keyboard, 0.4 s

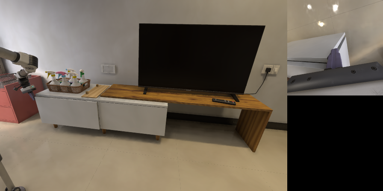R -991 543 1182, 32 95 -4, -94 32 14, 0. Base. Camera 905, 1 38 93, 100 -3 0

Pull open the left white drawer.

> a2 s11
